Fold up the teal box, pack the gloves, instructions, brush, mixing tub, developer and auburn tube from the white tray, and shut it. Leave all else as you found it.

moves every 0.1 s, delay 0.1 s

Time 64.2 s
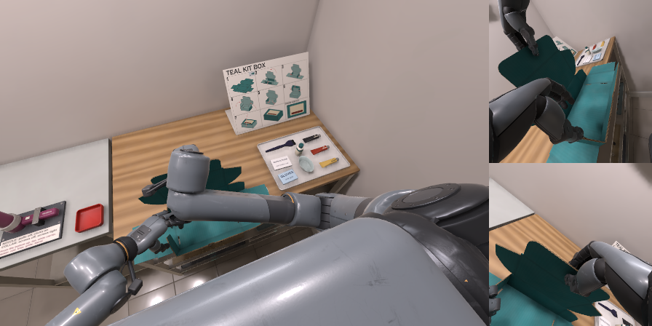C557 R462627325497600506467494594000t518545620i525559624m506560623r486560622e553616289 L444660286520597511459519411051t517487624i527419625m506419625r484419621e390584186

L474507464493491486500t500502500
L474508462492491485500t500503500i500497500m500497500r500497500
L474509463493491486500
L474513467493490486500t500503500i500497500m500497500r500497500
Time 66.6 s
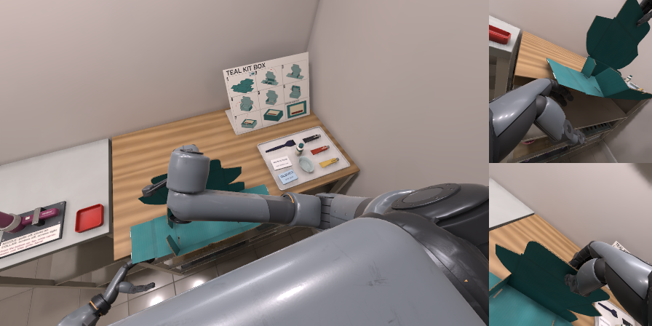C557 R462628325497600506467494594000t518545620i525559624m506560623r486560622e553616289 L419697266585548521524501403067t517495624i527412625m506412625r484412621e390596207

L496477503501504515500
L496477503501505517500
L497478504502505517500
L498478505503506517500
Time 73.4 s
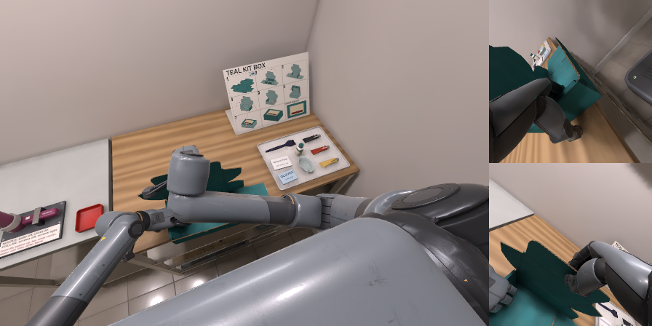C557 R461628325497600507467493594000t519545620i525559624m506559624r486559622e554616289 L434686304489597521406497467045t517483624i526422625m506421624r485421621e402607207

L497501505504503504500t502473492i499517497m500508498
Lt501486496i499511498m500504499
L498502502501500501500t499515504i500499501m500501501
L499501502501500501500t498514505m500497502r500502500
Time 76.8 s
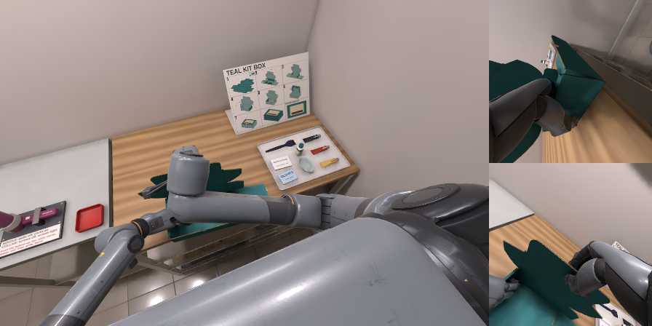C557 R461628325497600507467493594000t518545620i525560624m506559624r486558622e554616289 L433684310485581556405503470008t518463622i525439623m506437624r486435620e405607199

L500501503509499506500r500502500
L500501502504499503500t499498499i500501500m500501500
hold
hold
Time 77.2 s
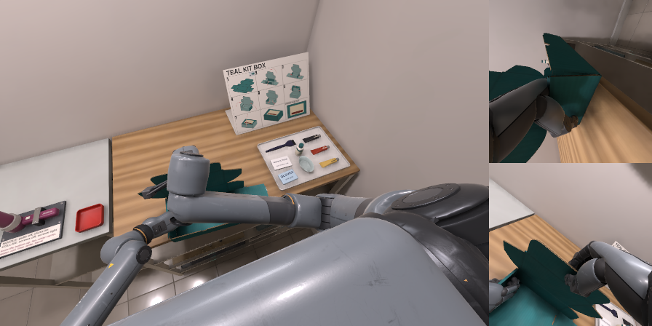C557 R461628325497600507467493594000t518545620i525560624m506559624r486558622e554616289 L432684312478571567405499470010t518463621i525438624m506437624r486436620e408608195

Lt499508502i500502501m500505500r500504501
hold
Lt500507502i500503500r500505500
Li500505500m500499500r501506500
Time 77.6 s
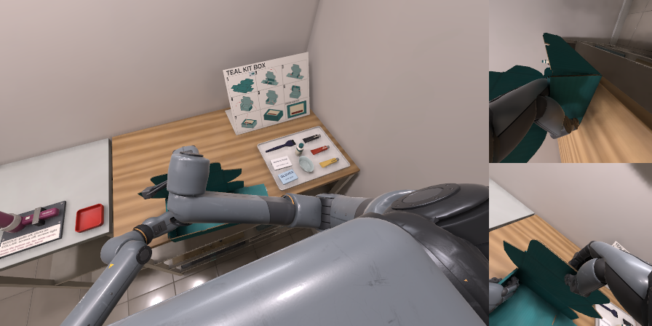C557 R461628325497600507467493594000t518545620i525560624m506559624r486558622e554616289 L432683312478571567405499470013t516469623i525439625m506440625r486439621e408608195

Li500505500r500501500
Lt500498500i500501500m500501500r500502499
Lt501494499i500502498m500503499r500503499
Lt501490498i500504498m500505499r500503499
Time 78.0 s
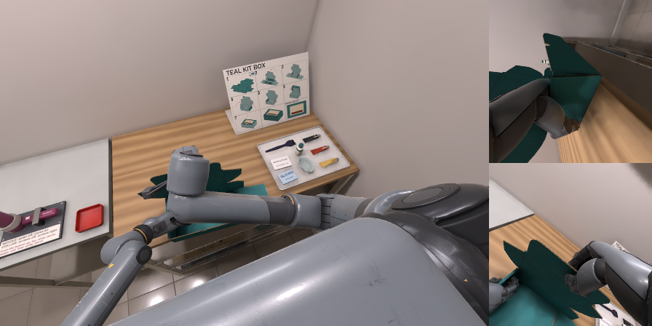C557 R461628325497600507467493594000t518545620i525560624m506559624r486558622e554616289 L432683312478571567405499470013t517470623i525442625m506440625r486441621e408608195

Lt501490498i500505498
Lt500492498i500506498m500504499r500503499
Li499506498m500505498
Li499507498
L499502500500500500500t501493498
L498506500
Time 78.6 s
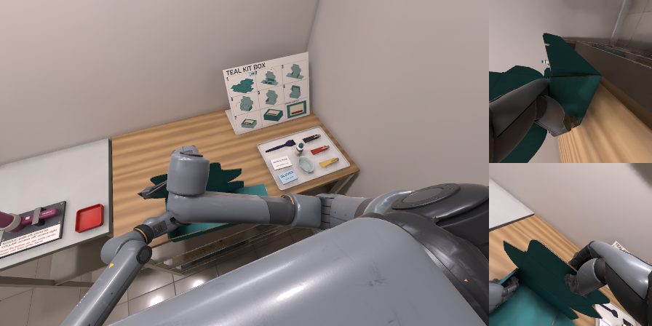C557 R461628325497600507467493594000t519545620i525560624m506559624r486558622e554616289 L433684312478571567405499470005t517464622i524443624m506442625r486442621e408608195

L498509500
L498512500
L498515500
L497517499
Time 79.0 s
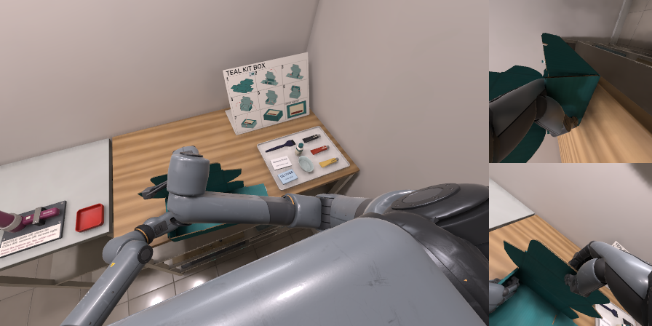C556 R461628325497600507467493594000t519545620i525560624m506559624r486558622e553616290 L432685313478570568405500470005t516465623i524444624m506443624r487443621e408608197

Ri499486495r499499499 L497518499
L497519499
L497520499
Rr499497499
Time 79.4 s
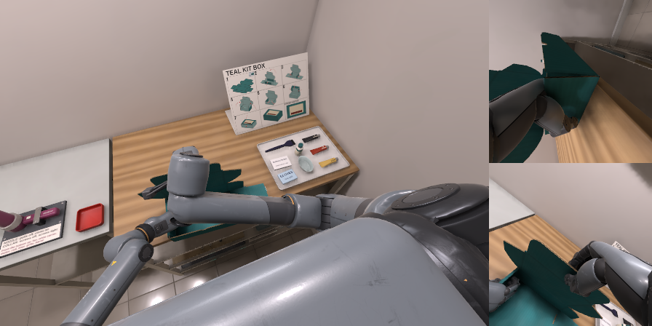C556 R461628325496600507467492594000t519545620i525560624m506559624r486558622e553616290 L432686313478572566405500469005t515466623i524444624m506443624r487443621e408609198

hold
hold
R499505505t501509496i500492497m500498499r500499499 L497513499502502502500t503488497i500506498m500504499
R500504505t500501500i500499500m500499500r500501500 L497509499502502503500t504480493i499511496m500506498r500503499
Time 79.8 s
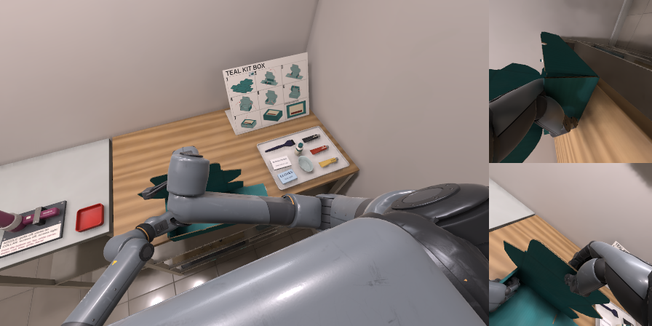C556 R461628325496600507467493594000t519545620i525560624m506559624r486558622e553616290 L432686313478572565405499469005t515466623i524444624m506443624r487443621e408609198

R506504506t500499500i500501500m500501500 L497508500t505476490i499513494m500508497r500504499
R515504508499501499500 Lt505475490i499515494m500509497
R525502510500502499500i500501500m500501500r500501500
R532501512500502499500i500499500e529496497 Lm500509496r500504498
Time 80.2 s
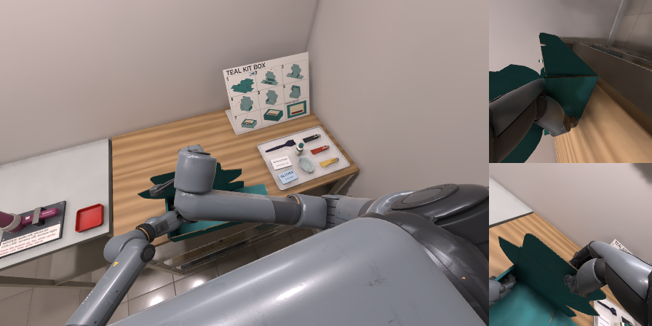C557 R466628326497600506467494594001t519543620i525562624m506561624r486559622e557616288 L433686312477572565405497469004t515465623i524445624m506444624r487444621e410610196

R538502515499503500500t499493501i500505500m500506500r500505499e536494494 Lt505475489
R543503518499503500500t499490502i500504500m500504500r499507500e540493490
R546504519500503500500t498484503i501510500m500509500r499509500e543491486
R546506520500503502500t499484502i501510500m500508500r499510500e545487482
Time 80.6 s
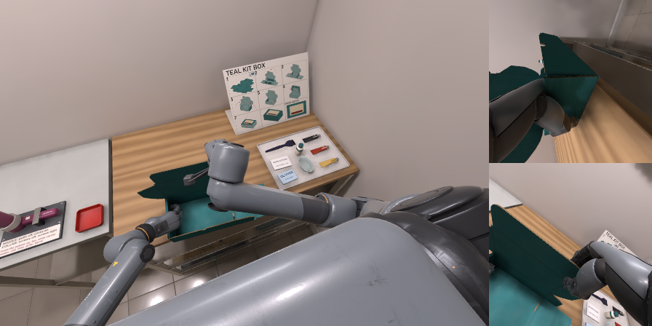C557 R484629332497600506471494596013t518536621i525567624m506565624r486565621e572614285 L433686312477572565405497470004t515465623i524445624m506444624r487444621e409609197

R542513523500502506500i501509500
R537520526500500510500t500495500i500501500m500500501r500502500
R536526529501499513500t500497500i500497500m500499500
R535528530502498515500t500499501i500498500m500499500
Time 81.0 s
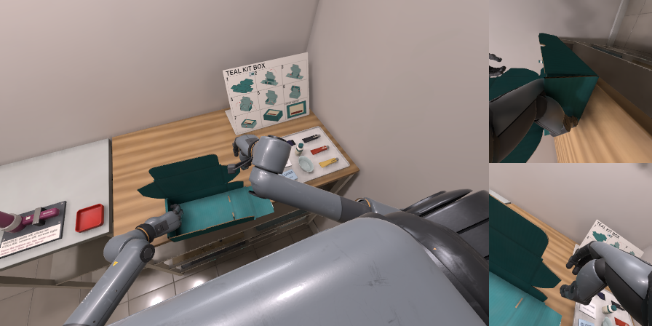C557 R502635342486599506473490596033t517524623i526574624m506572625r485572621e591608275 L432686312477572565405497470004t515465623i524445624m506444624r487444621e409609197

R530531526502496514500t500501501i500501500
R523534520502493512500t500506500i500499500m500499500r500499500
R514537513503489509500t500501500i500499500m500500501
R506539506504485507500t500506499i500496500m500498500
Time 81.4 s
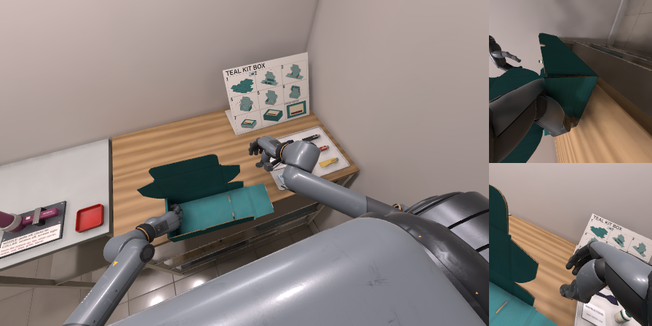C557 R514649352466594506467482593030t517526623i526573624m506571624r485571621e603600266 L432686312477572565405497470004t515465623i524445624m506444624r487444621e409609197

R499538501505484505500t500498500m500499500
R496537499505483503500i500498500r500499500
R494536498504483503500
R495535497504483503500i500501500
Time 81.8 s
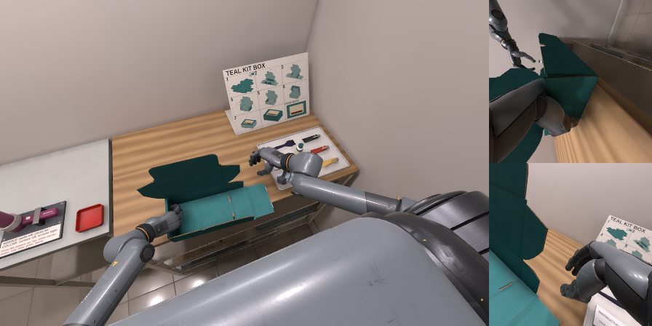C557 R514665351459591503447473580028t517525623i526570624m506570625r485570621e605596272 L432686312477572565405497470004t515465623i524445624m506444624r487444621e409609197

R495535497504483503500i500499500
R494534497504484502500
R489526496503488501500
R482516494501493501500
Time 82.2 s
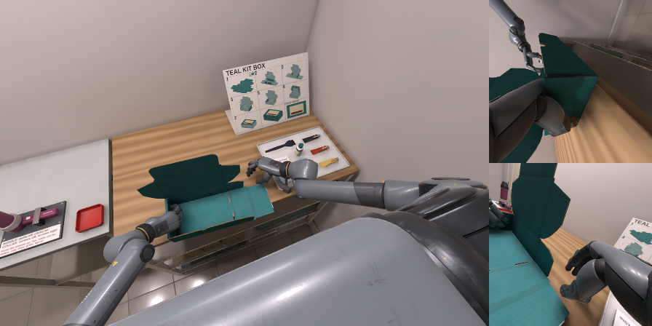C557 R512680350455589499430466563029t517524623i526569624m506570625r485570621e601593287 L432686312477572565405497470004t515465623i524445624m506444624r487444621e409609197

R478509492500497500500
R479506491
R487503488501500499500
R496501484502501499500
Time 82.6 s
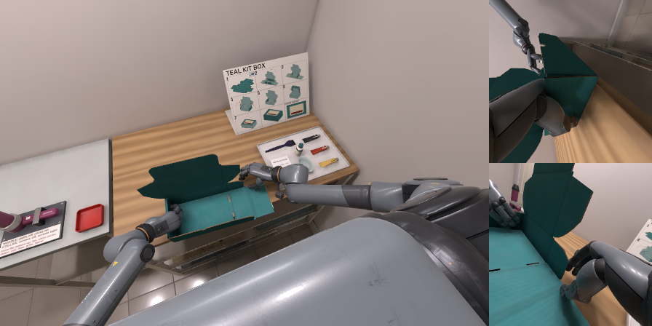C557 R504684346455589497428465560029t517524623i526569624m506570625r485570621e597597289 L432686312477572565405497470004t515465623i524445624m506444624r487444621e409609197

R501500479502501498500
R501499476503501497500
R497499475504501496500
R493499475505500495500
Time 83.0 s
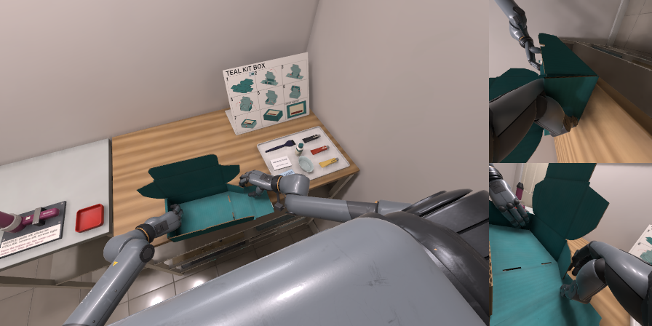C557 R504683336458591502427465559029t517524623i526570625m506570625r485570621e599600278 L432686312477572565405497470004t515465623i524445624m506444624r487444621e409609197

R488498476507498493500
R484498478509496490500
R482498482509493488500i500499500
R480498486507490488500
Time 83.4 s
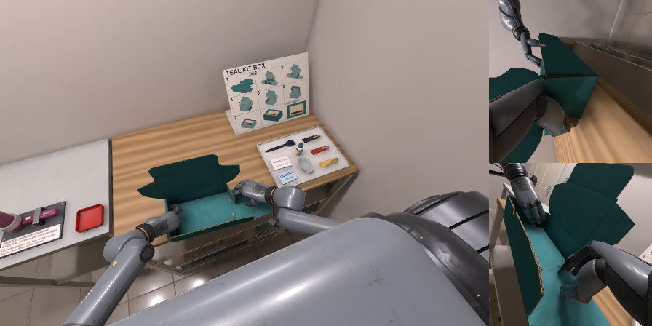C557 R500683326470595511421469552029t517524623i526569624m506570625r485570621e597605263 L432686312477572566405497470004t515465623i524445624m506444624r487444621e409609197

R478500488506487490500 L498509500502500501500
R478502488506486491500
R476502491505487491500
R474502496503488492500
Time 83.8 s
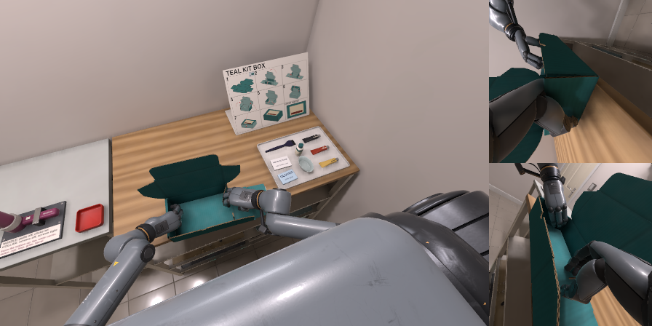C557 R492683320482597516408478533028t517524623i525568625m506569625r485570621e595607268 L432686312477572565405497470004t515465623i524445624m506444624r487444621e409610197

R475502502502491494500
R480503505501495496500e486501525
R488502504500498498500i500501500e492500516
Re497500506
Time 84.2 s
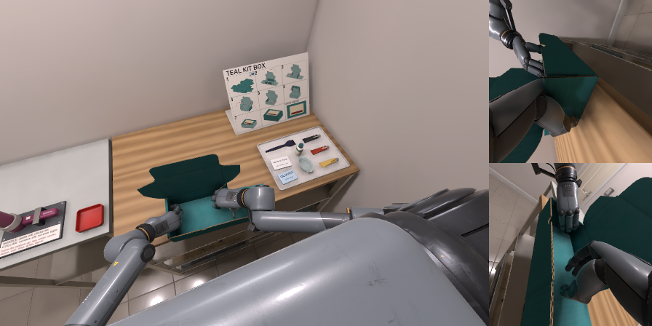C557 R483683321489598517404485522028t517524623i525568625m506570625r485569621e589608280 L433686312477572565405497469004t515465623i524445624m506444624r487444621e410610197

Rr500500499
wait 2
Rr500501500
R498501501
R497502501
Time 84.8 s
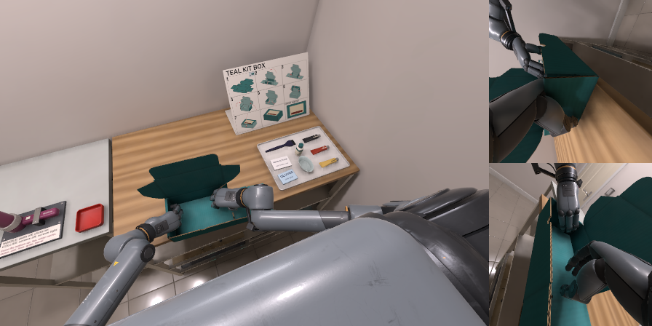C557 R483683321488598517404485522029t517524623i526569625m506570625r485569620e588608281 L432686312477572565405497469004t515465623i524445624m506444624r487444621e410610197

Rr500501501
hold
Rr500501501
Rr500501500
R501497498i500501500r500502500
R504490492
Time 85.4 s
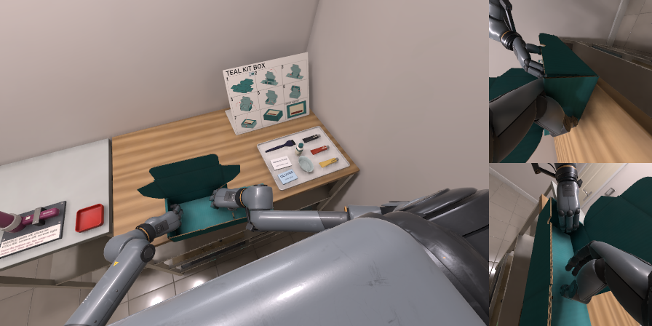C557 R482684321488598517404485522029t517524623i526569625m506570625r485570621e588608281 L432686312477572565405497469004t515465623i524445624m506444624r487444621e410610197

R508481489498502499500t500498500i500502500m500502500r500503500
R511473489497506499500r500503500
R513471491496509499500t500497500i500503500m500503500r500504500
R515474492495511499500r500501500
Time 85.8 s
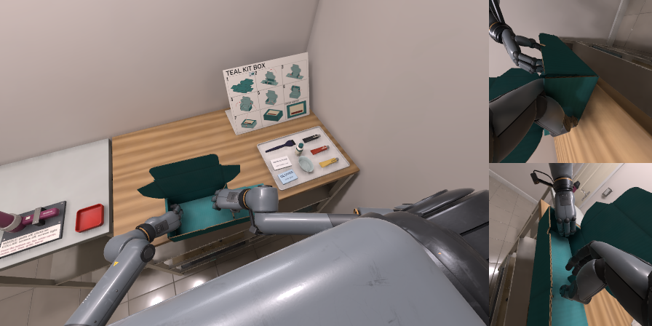C557 R486675316490598515405486527032t517523623i526571625m506571625r485573621e594605277 L432686312477572565405497469004t515465623i524445624m506444624r487444621e410610197

R520481492494512499500t500496500i500503500m500503500r500502500
R526491491494512499500t500497500r500501500
R526500490495511499500t500497500i500502500m500503500r500502500
R521507491496509499500
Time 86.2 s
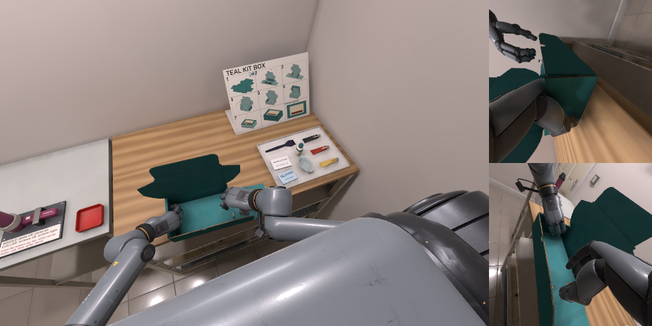C557 R496667311493599509411489544038t517519623i526574625m506574625r485575621e602601268 L432686312477572565405497469004t515465623i524445624m506444624r487444621e410610197

R514515494497506499500
R504523498498503499500
R498526501
R495524503500499499500
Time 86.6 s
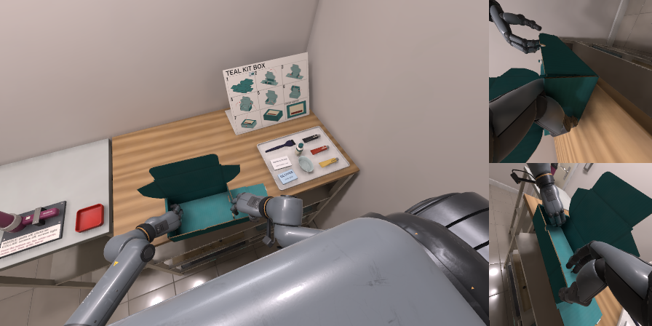C557 R502673308494600505415492553041t517518623i526575625m506576625r485576621e603600260 L432686312477572565405497469004t515465623i524445624m506444624r487444621e410610197

R493518507500496500500
R490509513500491500500
R488503518500487499500
R485501521500484499500
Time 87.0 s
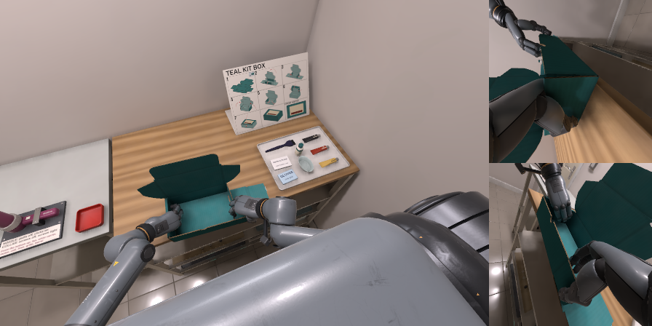C557 R500680311494600505412492547042t517517623i526575625m506576625r485576621e600603266 L432686312477572565405497469004t515465623i524445624m506444624r487444621e410610197

R481500519500485500500
R477499515500487500500
R473499509500491499500t499502500
R471500503t500503500
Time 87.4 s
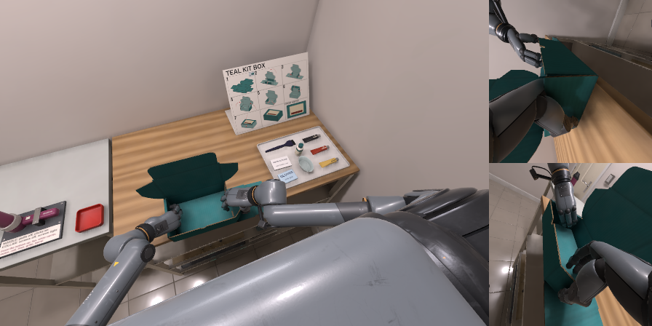C557 R492680318494600504404493527044t517516623i526575625m506576625r485575621e596599286 L432686312476572565405496468004t516466623i524446624m506445624r487445620e410610196

R472500496499500500500
R474499490499503501500t501504500
R478500486500505501500
R482501484500505500500t501504500
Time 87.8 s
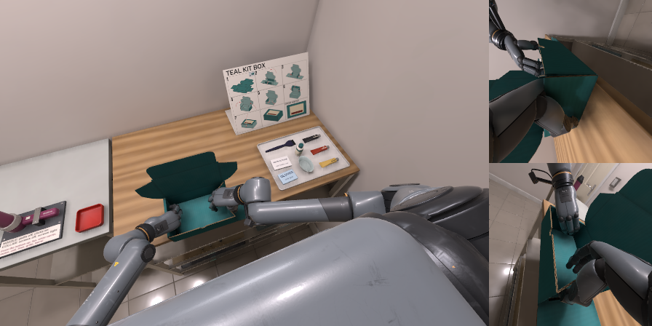C557 R481680316494600503404493526043t516516624i526575625m506576625r485576621e588604288 L432686312475572565405496468004t516466623i524446624m506445624r487445620e411610196

R488501487500504500500
hold
hold
Rt501500500
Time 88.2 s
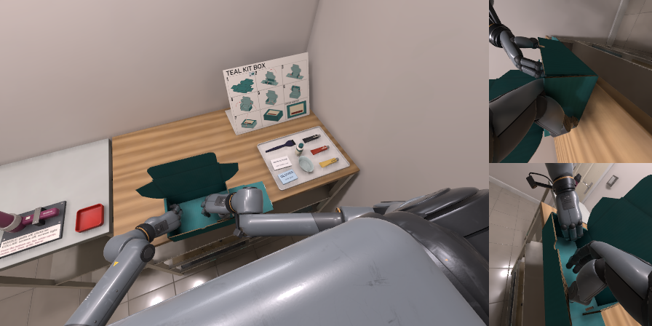C557 R477680311494600504405493531040t516520624i526575625m506576625r485576621e585610282 L432686312476572565405497469004t516466623i524446624m506445624r487445620e410610197

Rt501499500
hold
Rt501498500
R499499501t501497500i500501500r500501500
R500493507t501497500
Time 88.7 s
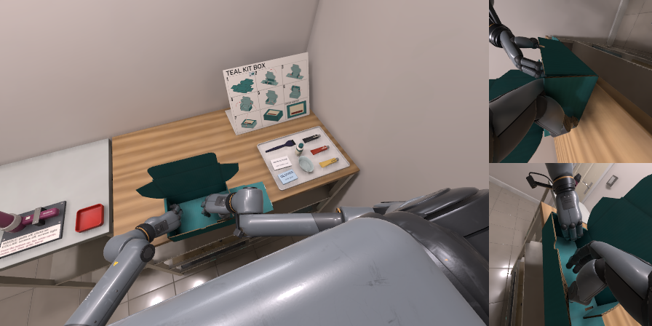C557 R477680311494600504405493531040t517519624i526575625m506576625r485576621e585610281 L432686312476572565405497469004t516466623i524446624m506445624r487445620e410610197

R500486512499501500500t501496500i500502500m500501500r500502500
R503479511497503502500
R506474507494505504500t500496500i500502500m500502500r500502500
R511472503492507505500m500502500
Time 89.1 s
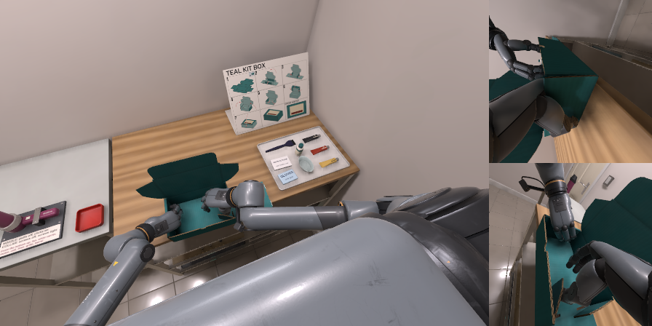C557 R477674314492600502406492533045t518516624i526577625m506577625r485578621e587607284 L432686312477572565405497469004t516466623i524446624m506445624r487445620e410610197

R515473501491508505500t500497500i500502500m500503500r500502500
R520481497491508505500t500499500i500502500m500502500
R525490495491508505500t500499500i500503500m500502500r500503500
R533498491490508506500r500502500
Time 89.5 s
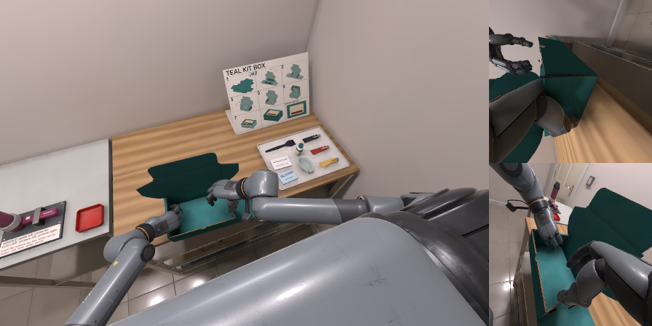C557 R484663314484598491411489544050t517513624i526579625m506580625r484580621e596601282 L432686312476572565405497469004t516466623i524446624m506445624r487445620e410610197

R541503488489509507500t499498500i500503500m500503500r500503500
R546505487489510507500
R548505486488511507500t500498500i500502500r500502500
R547507486487511508500t500498500i500502500m500502500r500502500
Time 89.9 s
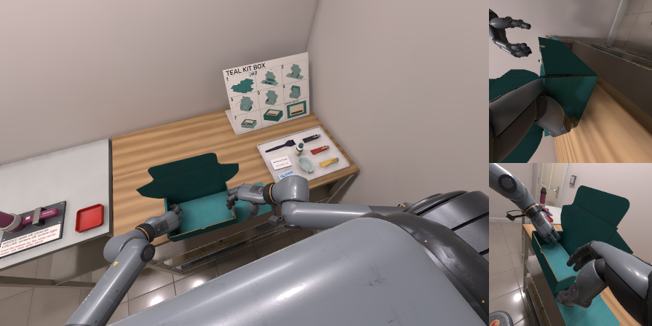C557 R501662308472594479419488558054t517511624i527582625m506582625r484583621e610589272 L432686312476572565405497469004t515466623i524446624m506445624r487445620e410610197

R544511486487511508500t500498500i500502500m500502500r500502500
R537518489488510507500t500497500i500503500m500503500r500502500
R529527490489510507500r500502500
R523537492489510507500t500497500i500503500m500503500r500503500
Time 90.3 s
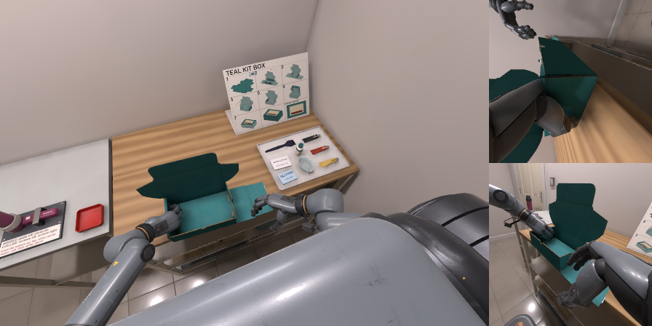C557 R519667301456584469431491572059t517509624i527585625m506585625r484585621e618574267 L432686312476572565405497469004t515466623i524446624m506445624r487445620e410610197

R518543493488510507500
R513543494488509508500t500497500i500502500m500502500r500502500
R509541495489509509500m500502500r500502500
R503537496490509511500i500501500
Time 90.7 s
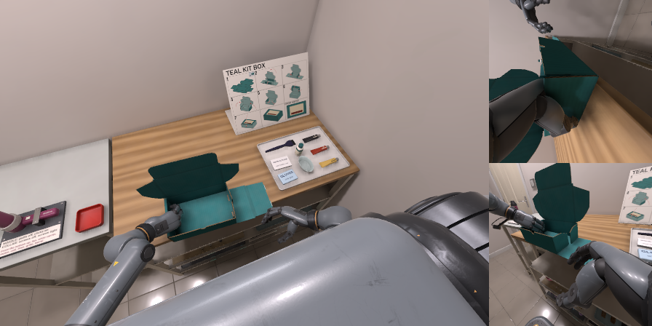C557 R528683297441572463444497583065t517506624i527587625m506588625r484588621e615580272 L432686312476572565405497469004t515466623i524446624m506445624r487445620e410610197

R498532497491508513500
R496528498492508513500
R494526500492508513500
R493521504494506511500
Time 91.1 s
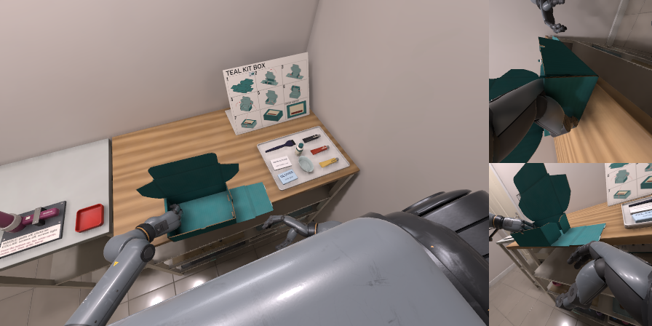C557 R528697295424553463456499590067t517505624i527588625m506589625r484589621e605594275 L432686312476572565405497469004t515466623i524446624m506445624r487445620e410610197

R492515510496504508500
R492508518498503504500
R492502523
R494496520500500498500
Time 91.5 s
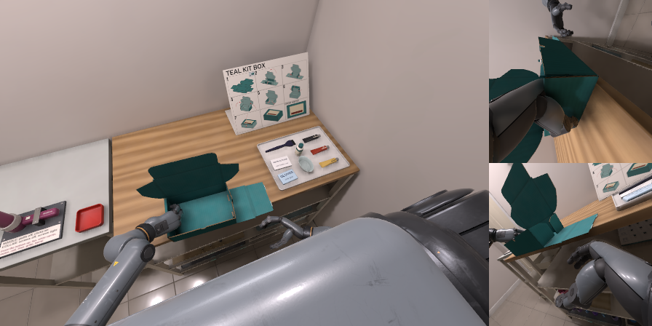C557 R525704299415540466463499593067t517505624i527588625m506589625r484589621e595605276 L432686312476572565405497469004t515466623i524446624m506445624r487445620e410610197

R496490514501500497500
R500485508502500495500
R502482504503500493500
R502479504506498491500
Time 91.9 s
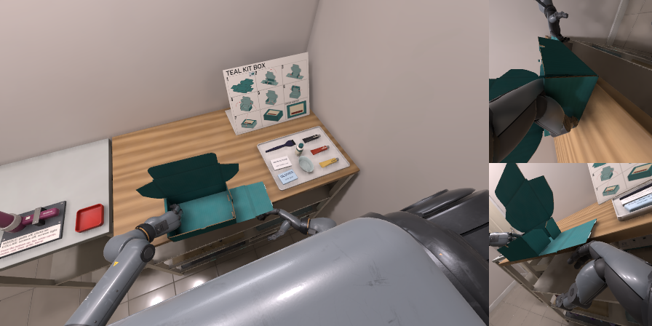C557 R523700305417544467463499593067t517505624i527588625m506589625r484589621e598601278 L432686312476572565405497469004t515466623i524446624m506445624r487445620e410610197

R501478505509497489500
R501478506510496488500
R500478507511496487500
R498478508512495488500
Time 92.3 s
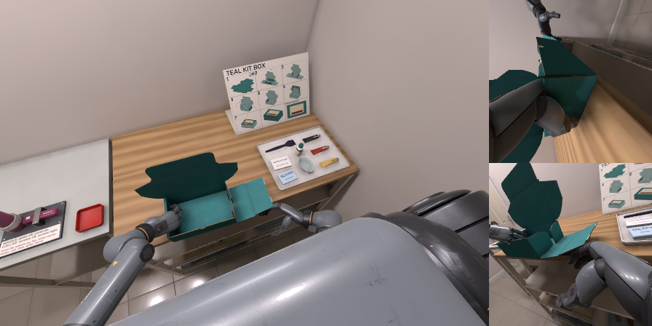C557 R525691307426560469458495591067t517505624i527588625m506589625r484589621e608590275 L432686312477572565405497470004t516466623i524445624m506445624r487445620e409609197

R497479509513494489500i500501500
R495479510514494489500
R494479509513493489500 L500508499
R492479508513492490500
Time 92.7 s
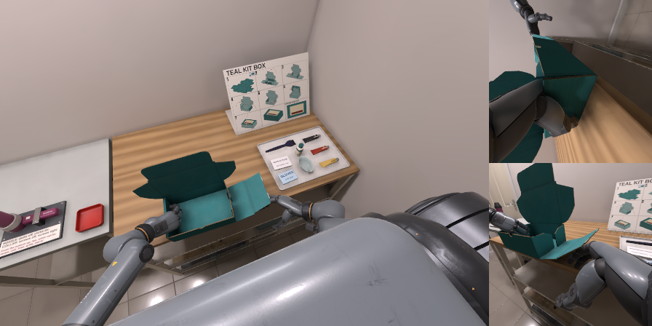C557 R525682311441578477449486585067t517505624i527589625m506589625r484589621e614585266 L432686312477571566405497470004t516466623i524445624m506446624r487446620e409609197

R491480508513491491500
R489481507512491491500
R487482506511490491500
R486483506511489491500
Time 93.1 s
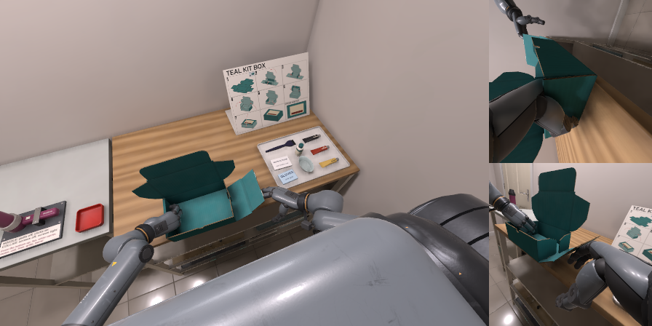C557 R522673314457589487435480574068t517505624i527589625m506589625r484589621e615585259 L432686312477571566405498470004t516466623i524445624m506446624r487446620e409609197

R485485506510488491500
R484488505509486492500
R483489505508485493500
R483491506507485493500
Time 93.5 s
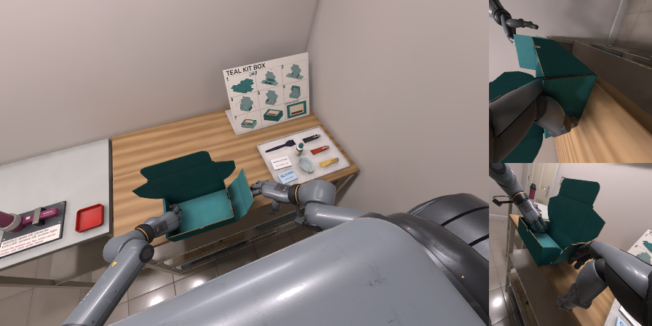C557 R516667316471596494420479557068t517505624i527589625m506589625r484589621e614585263 L432686312477571566405497470004t516466623i524445624m506446624r487446620e409609197

R482493506507485493500
R481494506507485494500
R481495506507484494500
R481497506507484494500
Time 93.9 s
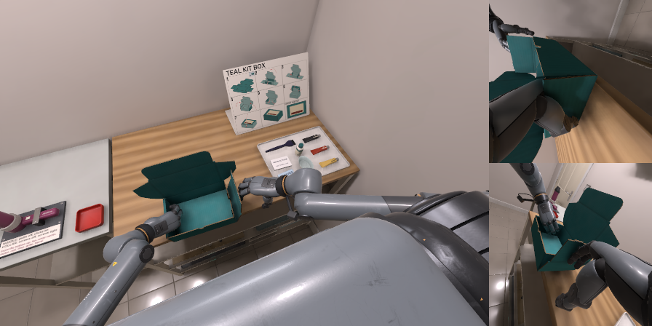C557 R509663318482598500408483535067t517505624i527588625m506589625r484589621e612583277 L432686312477571566405497470004t516466623i524445624m506446624r487446620e409609197

R480498506507484495500
R480500506507484496500
R480501506506484496500
R481501506505486496500
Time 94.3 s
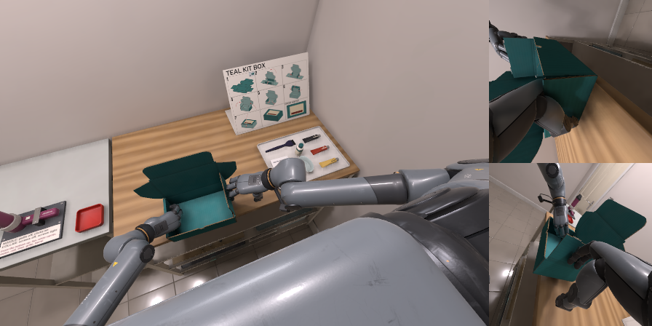C557 R501662321489599507401488509067t517505624i527587625m506589625r484589621e607581291 L432686312476571566405497469004t516466623i524445624m506446624r487446620e409609197

R483501505504488497500i501505500
R488502503502493499500i501509500
Ri501512500
Ri501514499
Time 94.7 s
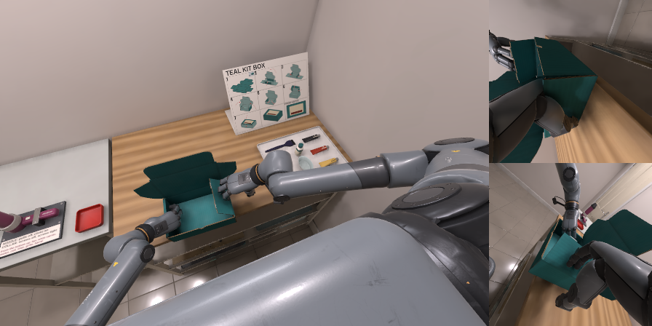C557 R495662323492599512401493491063t517505624i527581625m506589625r484589621e601580301 L432686312476571566405496469004t516466623i524446624m506446624r487446620e410610196

Ri501514499
R496502501500500500500i501514499
R490505502502495498500i501512499
R485509503504489497500
